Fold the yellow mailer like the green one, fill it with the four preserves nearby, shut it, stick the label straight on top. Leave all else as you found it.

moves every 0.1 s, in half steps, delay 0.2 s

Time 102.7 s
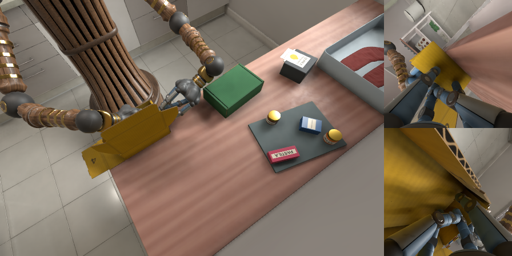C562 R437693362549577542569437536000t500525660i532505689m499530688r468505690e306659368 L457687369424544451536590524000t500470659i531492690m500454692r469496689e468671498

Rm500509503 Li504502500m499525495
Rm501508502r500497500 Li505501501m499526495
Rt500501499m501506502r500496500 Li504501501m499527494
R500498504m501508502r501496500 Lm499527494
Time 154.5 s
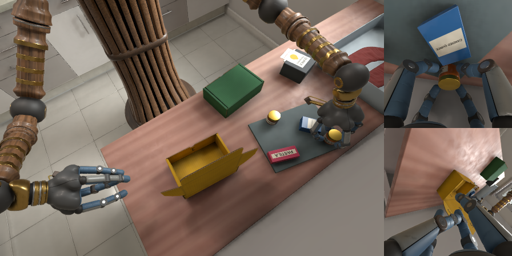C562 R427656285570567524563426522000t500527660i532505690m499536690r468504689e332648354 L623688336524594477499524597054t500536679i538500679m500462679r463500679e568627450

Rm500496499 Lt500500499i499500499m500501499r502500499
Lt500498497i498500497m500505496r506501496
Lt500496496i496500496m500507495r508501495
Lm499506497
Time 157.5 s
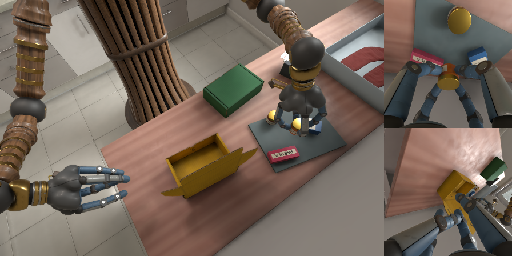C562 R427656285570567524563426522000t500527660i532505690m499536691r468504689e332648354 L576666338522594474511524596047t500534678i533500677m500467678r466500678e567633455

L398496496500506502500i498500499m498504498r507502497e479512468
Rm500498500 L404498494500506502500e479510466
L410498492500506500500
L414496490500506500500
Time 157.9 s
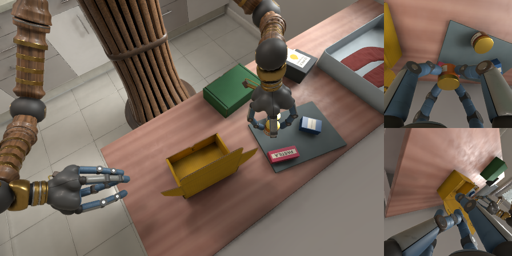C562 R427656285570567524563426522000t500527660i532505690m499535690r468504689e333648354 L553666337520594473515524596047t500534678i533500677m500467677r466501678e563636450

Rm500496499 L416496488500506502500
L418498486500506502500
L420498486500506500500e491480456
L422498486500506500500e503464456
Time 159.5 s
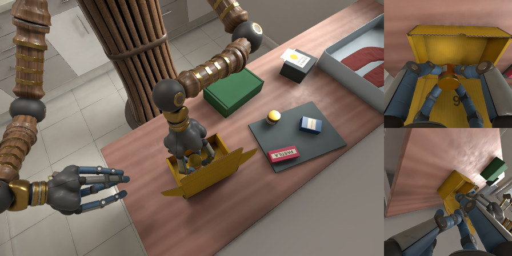C562 R427656285570567524563426522000t500527660i532505690m499536690r468504689e333648354 L486667303516594471531523592047t500534678i533500677m500467677r466501678e536625405

L512548484
Rm500498500 L510554488
L508554494e494516506
Rm500497500 L504542498
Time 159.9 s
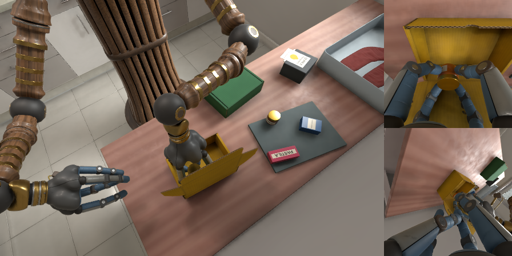C562 R427656285570567524563426522000t500527660i532505690m499535690r468504689e333648354 L488674299515594470532524592047t500534678i533500678m500467678r466500678e534627405

Rm500495499 L502530502
Rm500495499 L502526504
Rt500501499m500497499 L502522504
Rm500497499 L500516504
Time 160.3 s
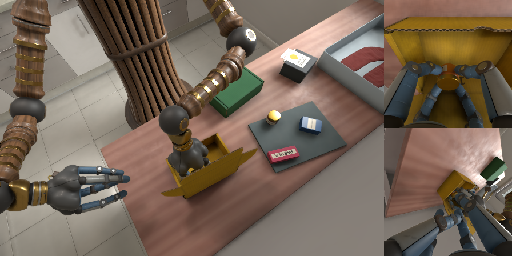C562 R427656285570567524563426522000t500527661i532505690m499536691r468504689e332648354 L488685297515594470532524592047t500534678i533500678m500467678r466500678e533631407

L500512504
L500506502
hold
hold
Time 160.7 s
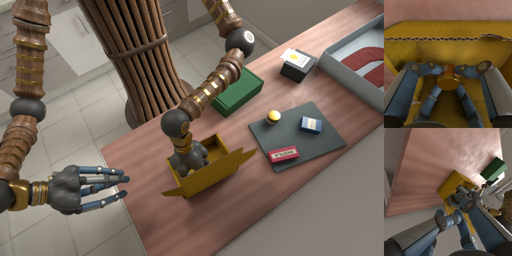C562 R427656285570567524563426522000t500527660i532505690m499535690r468504689e332648354 L488689298515594470532524592047t500534678i533500678m500467678r466500678e533633407

hold
Rm500498499
L502498504
hold
Rm500501500 L502498504t500494497m499504498r506502497
Rm500498500
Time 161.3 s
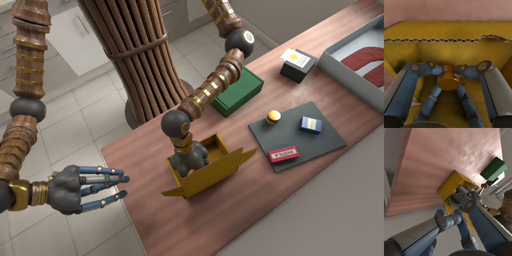C562 R427656285570567524563426522000t500528660i532505690m499535689r468504689e333648354 L489689298515594470532524592047t500534678i533500678m500467678r466500678e533633408

Rt500501499m500497500
hold
Rm500498500 Lt500496499i498500499m499503499r504501499
Rm500497500 L502498502t500499500i499500500m500501500r501500500
Lt500501500i501500500m500499500r499500500
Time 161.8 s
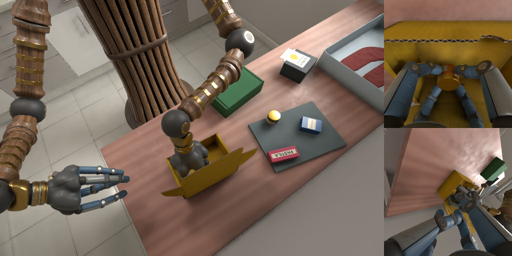C562 R427656285570567524563426522000t500527660i532505690m499536690r468504689e333648354 L489689298515594470532524592047t500533678i533500678m500467678r467501677e533633408

Rm500495499 Li502500500m500499500r499500500
Rm500496499 Lt500502500i502500500m500498500r498500500
Rm500497499 Lt500503500i503500500m500497500r497500500
Rt500501499m500497499
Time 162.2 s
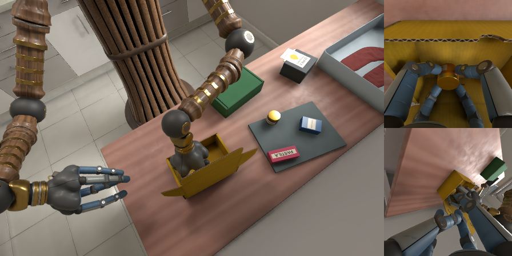C562 R427656285570567524563426522000t500527660i532505690m499536691r468504689e333648354 L489689298515594470532524592049t500535678i534500678m500466678r465501678e533633408

L500498502
L500496502r498500500
L500484502
L502470502
L502462504
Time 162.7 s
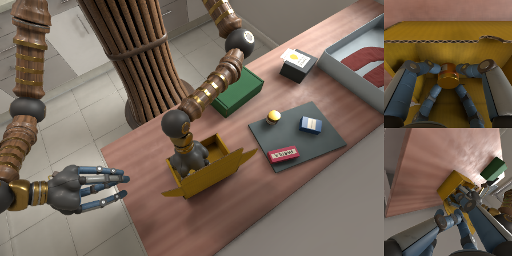C562 R427656285570567524563426522000t500527660i532505690m499535690r468504689e333648354 L489689298515594470532524592055t500537678i537500678m500463678r463501678e533632407

L500462506
L492462516i501500500m500499500e508482492
L487460526t500504501i504500501m500496501r497499501
L489468532502500500500t500509501i509500501m500491501r492499501
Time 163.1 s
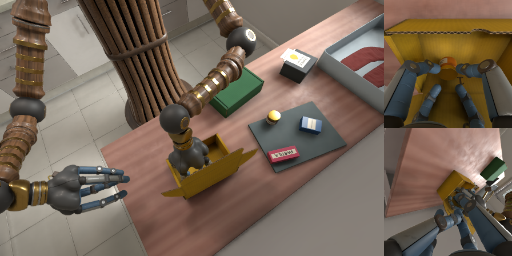C562 R427656285570567524563426522000t500527660i532505690m499535690r468504689e333648354 L489682298515594470532524592055t500537678i537500678m500463678r462501678e534631407

L491478534504500502500
L497486532506500504500i506500500
L501490530506500504500r497500500
L507490530508500504500
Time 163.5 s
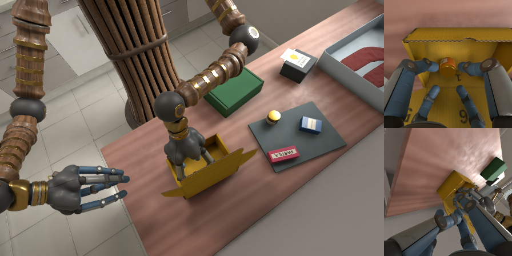C562 R427656285570567524563426522000t500527660i532505690m499535690r468504689e332648354 L486675304515595471532523592069t500545679i544500679m500456679r456500679e536629407

L509490532508500504500
L511492532508500504500
L515492532508500504500m500499500
L521490532508500504500
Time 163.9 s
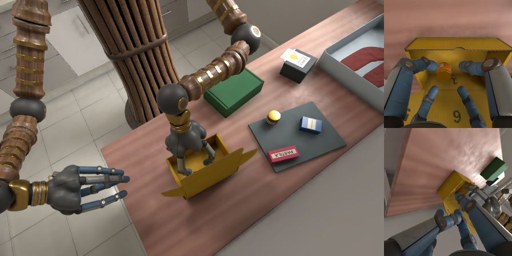C562 R427656285570567524563426522000t500527660i532505690m499535690r468504689e332648354 L487673312511597476531519593073t500546679i546500679m500454679r453500679e539631411

L523492531506500502500e518494514
L525494531506500502500e528482513
L529492531508500504500e536470513
L535492533508500504500e542464515
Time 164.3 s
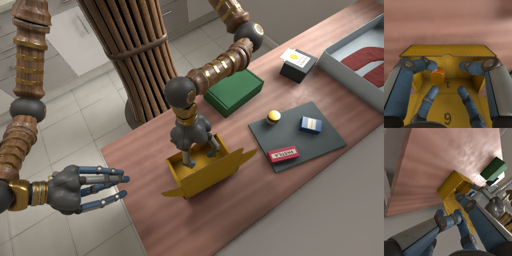C562 R427656285570567524563426522000t500527660i532505690m499535690r468504689e333648354 L491671319509598481531515594074t500546679i546500679m500453679r453500679e544629415

L537492533508500504500e542464517
L539494533508500506500e535476521
L543494533508500504500e535474523
L547494535508500504500e539466525
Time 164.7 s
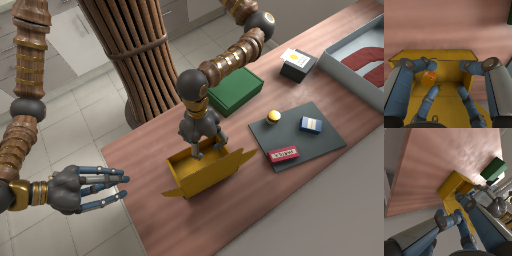C562 R427656285570567524563426522000t500527660i532505690m499535690r468504689e332648354 L498670326506599487531511595074t500546679i546500679m500453679r453500679e553623420

L551494535508500504500e535478529
L555496535508500504500e527492531
L557496533508500504500e525494533
L561496533508500504500e535470533
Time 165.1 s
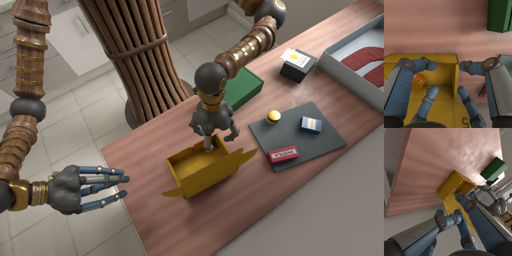C562 R427656285570567524563426522000t500527660i532505690m499535690r468504689e332648354 L509669333504600492531506595074t500546679i546500679m500453679r453500679e561618427

L565498534508500504500e539462535
L569496534508500504500e531478537
Rm500498499 L571496534508500504500e523492537
L577496534508500504500e521494538
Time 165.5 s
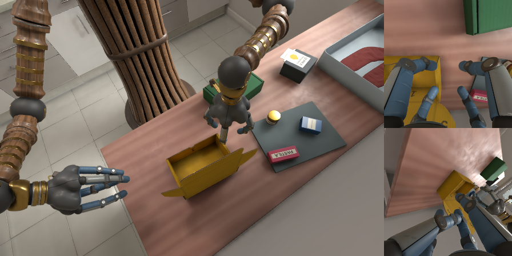C562 R427656285570567524563426522000t500527660i532505690m499535690r468504689e333648354 L521669340501600497531502595074t500546679i546500679m500453679r453500679e568613434

L581496536508500504500e521492538
Rm500501500 L583498536506500504500e521488538
Rt500501499m500502501 L585498534506500502500e519484534
Rt500502499 L589498534508500502500e525460531
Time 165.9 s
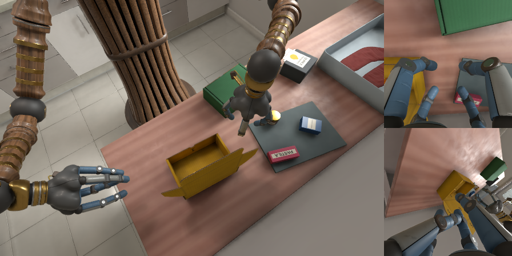C562 R427656285570567524563426522000t500528660i532505690m499535689r468504689e332648354 L540669349497600503531498595074t500546679i546500679m500453679r453500679e574611446

L595498536508500502500e525454529
Rm500497500 L599498536508500504500e517472528
L593498532506500504500e510484520
Rm500495499 L557498521
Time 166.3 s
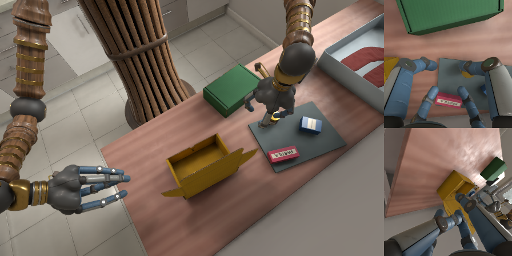C562 R427656285570567524563426522000t500529660i532505690m499538691r468504689e332648354 L558669355495600508531494595074t500546679i546500679m500453679r453500679e579604453

Rm500494499 L516498508
hold
Rm500495499
hold
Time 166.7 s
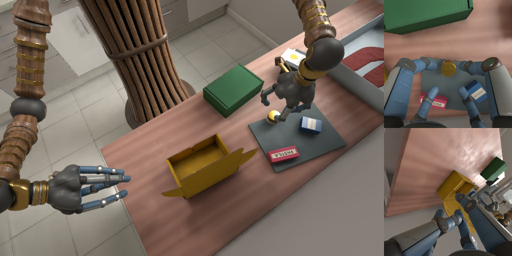C562 R427656285570567524563426522000t500528660i532505690m499538691r468504689e332648354 L571669360493599511531492595074t500546679i546500679m500453679r453500679e580602457

Rt500502498m500495499
Rt500501499 L498500502
Rm500496499
hold
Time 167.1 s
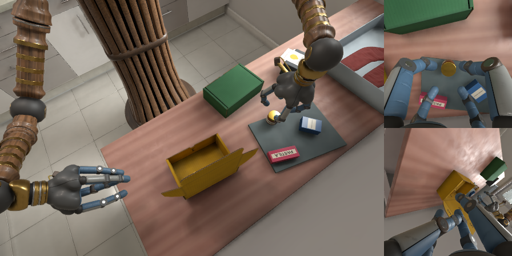C562 R427656285570567524563426522000t500528660i532505690m499537691r468504689e332648354 L571669360494599511531492595074t500546679i546500679m500453679r453500679e580602457

L498498500
hold
hold
Rm500497499 L498530502
L496562502
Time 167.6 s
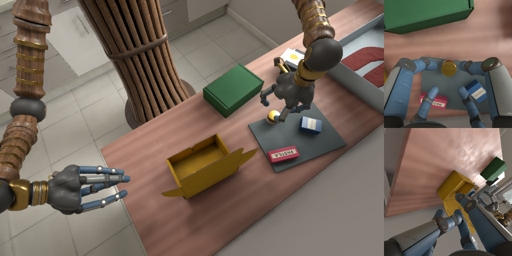C562 R427656285570567524563426522000t500528660i532505690m499537690r468504689e332648354 L571669360494599511531492595074t500546679i546500679m500453679r453500679e580602457

R500498502t500500499m500498499 L496566502
Rm500499499 L498554502t500497500i497500500m500503500r502500500
L498546502t500491500i492500500m500509500r508500500e492516490
L498538502t500495500i496500500m500505500r504500500
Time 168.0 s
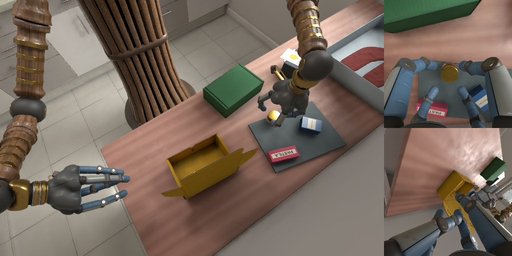C562 R427656285570567524563426522000t500528660i532505690m499536690r468504689e332648354 L570679360493599511531491595074t500546679i546500679m500453679r453500679e578608457

Rt500501499m500499500 L500518502t500496498i494500498m500506498r506500498
Rm500498500 Lt500498500i498500500m500502500r501500500
Lt500496500i496500500m500505500r504500500
Lt500495501i495500501m500506501r505500501
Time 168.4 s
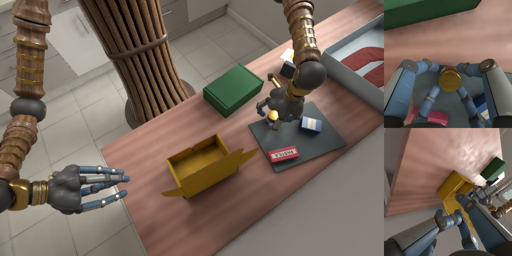C562 R427656285570567524563426522000t500528659i532505690m499536689r468504689e333648354 L570688360493599511531492595060t500539678i540500678m500460678r460500678e577611457

Rt500502499 Lt500490500i489500500m500511500r511500500
Lt500490500i489500500m500510500r511500500
Rt500503498 Lt500501500i495500500m500506500r498500500
Rt500501499 Lt500499499m499503499r501501499
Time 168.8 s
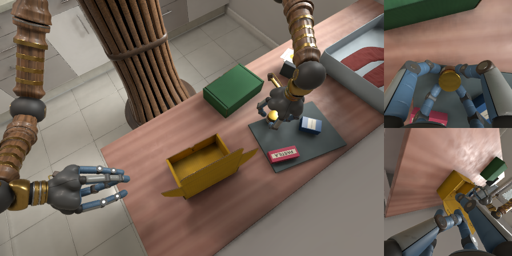C562 R427656285570567524563426522000t500529659i532505690m499536690r468504689e333648354 L570687360494599511531492595046t500533679i533500679m500467679r464499679e577611457

Lt500494497i495500497m499507496r508501496
Lt500489496i492499496m500510495r514500495
Rt500501499
Li492500497
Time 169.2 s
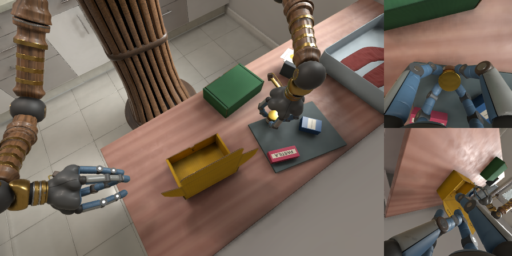C562 R427656285570567524563426522000t500529659i532505690m499536690r468504689e333648354 L570687360494599511531492595045t500533680i530500679m500469679r464500679e577611457

Li492501497m499510496r511501496
hold
hold
L500480500
L500462500
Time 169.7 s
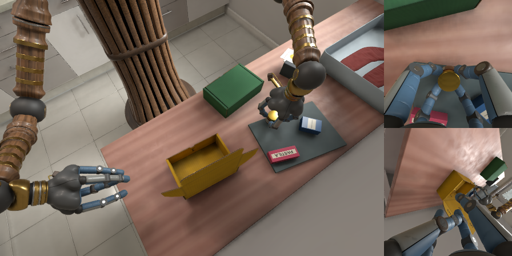C562 R427656285570567524563426522000t500529659i532505690m499536690r468504689e333648354 L570687360494599511531492595044t500532679i530500679m501469679r465499679e577611457

L498450502
L498446502
L498446502m498511496
L498452500e506472486
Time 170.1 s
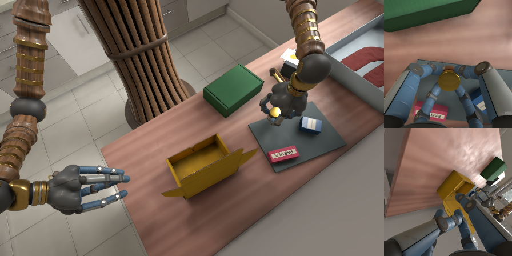C562 R427656285570567524563426522000t500529659i532505690m499536690r468504689e333648354 L570678360494599511531492595044t500532679i530500679m501469679r465499679e579608457

L490468494502498500500
L478484489
L464490481
L453490475
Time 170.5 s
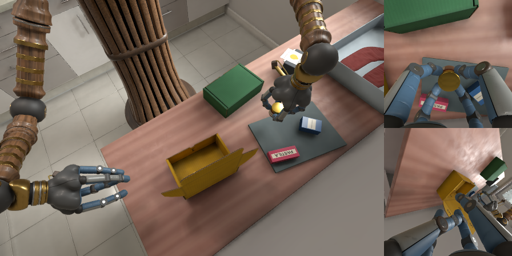C562 R427656285570567524563426522000t500529659i532505690m499536690r468504689e332648354 L568671358494599512530491595044t500532679i530500679m501469679r465499679e579604455

L441490469
L433490466e481500448
L425492460e479496445
L419492456e473500439
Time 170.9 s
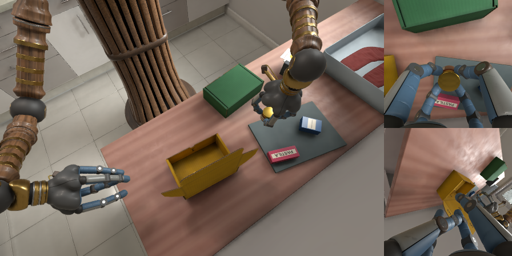C562 R427656285570567524563426522000t500529659i532505690m499536690r468504689e332648354 L556669351494599512531491595044t500532679i530500679m501469679r465499679e576604446

L413492452e466504433
L411494450e462500429
L407494450e458498427
L405494448e454498427
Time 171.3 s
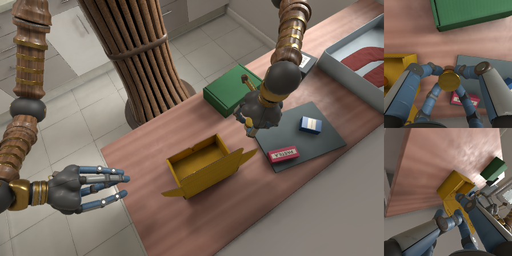C562 R427656285570567524563426522000t500529659i532505690m499536690r468504689e332648354 L539668341494599512530490595044t500532679i530500679m501469680r465499679e572604436

L405494448e450498427
L407494448e446496429
L409494450e442498431
L411496452e440498435
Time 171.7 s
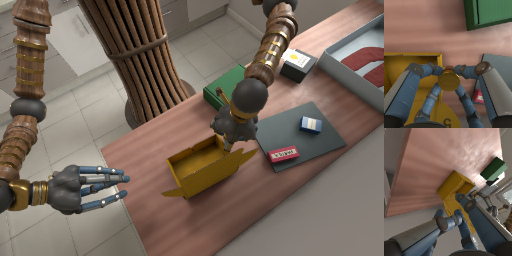C562 R427656285570567524563426522000t500529659i532505690m499536690r468504689e332648354 L516667327494599512530490595044t500532679i530500679m501469680r465499679e559603416

L415496456e441494439
L423494458
L431496464
L439498469
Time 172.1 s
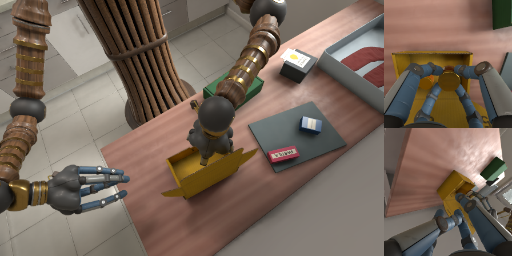C562 R427656285570567524563426522000t500529659i532505690m499536690r468504689e332648354 L496667316494599512530490595044t500532679i530500679m501469680r465499679e546601402

L449496473i493502497m497511495r511502496
L459496479e463492473
L474498489
L484500494
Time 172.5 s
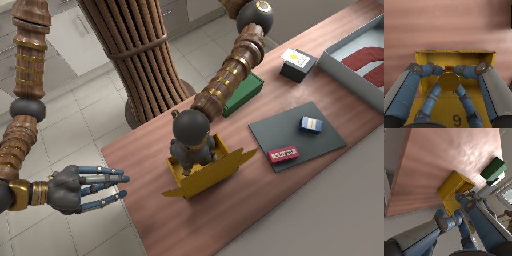C562 R427656285570567524563426522000t500529659i532505690m499536690r468504689e332648354 L485667309494599512530490595044t500532679i529500679m500469679r465500679e537600394

L494512498
L498528502
L500544504498500500500
L500554504
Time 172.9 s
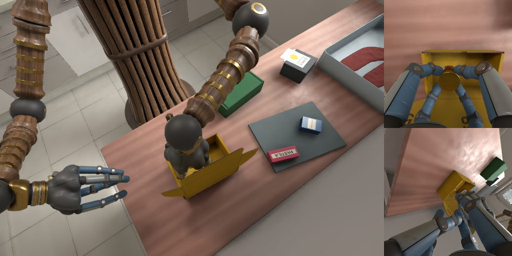C562 R427656285570567524563426522000t500529659i532505690m499536690r468504689e332648354 L482670308494599512530490595044t500533679i529500679m500469679r465500679e535602393

L500550504e490522502
L500542504e490516500
L500532504e490514498
L500526504
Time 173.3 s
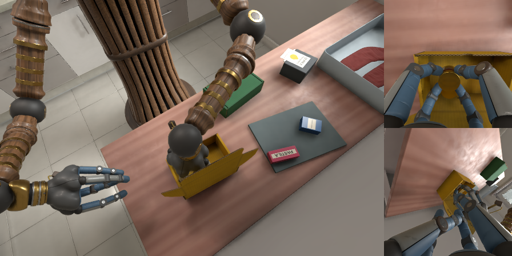C562 R427656285570567524563426522000t500529659i532505690m499536690r468504689e332648354 L482682308494599512530491595044t500533679i529500679m500469679r465500679e533607394

L500522504
L500520504
L500514502i493503497m499510496r511500496
L502508502
